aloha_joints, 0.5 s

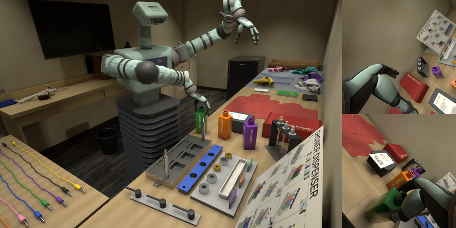R joints 97 24 -91 116 73 -93 131, 383 80 125, 0 0 -100, 94 33 0, 45, tips 13 12 105, 20 69 105, 5 69 105. L joints 106 82 -58 103 125 -110 82, 493 268 461, 0 0 -100, -100 0 0, 81, tips 13 10 103, 18 -89 104, 3 -90 105. Torso joints 255. Base. Camera 1030 -656 544, -71 58 -40, 65 76 -6
[1.841, 1.429, -1.011, 1.790, 2.184, -1.926, 1.433, 1.00, 0.013, 0.010, 0.103, 0.018, -0.089, 0.104, 0.003, -0.090, 0.105, 1.686, 0.415, -1.594, 2.019, 1.274, -1.622, 2.279, 0.56, 0.013, 0.012, 0.105, 0.020, 0.069, 0.105, 0.005, 0.069, 0.105, 0.255, 0.000, 0.000, 0.000]

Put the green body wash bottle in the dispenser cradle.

[1.842, 1.429, -1.011, 1.791, 2.184, -1.927, 1.435, 1.00, 0.013, 0.010, 0.103, 0.018, -0.089, 0.104, 0.003, -0.090, 0.105, 1.832, 0.531, -1.480, 2.084, 1.493, -1.644, 2.219, 0.37, 0.014, 0.032, 0.101, 0.019, 0.059, 0.104, 0.005, 0.057, 0.103, 0.255, 0.000, 0.000, 0.000]
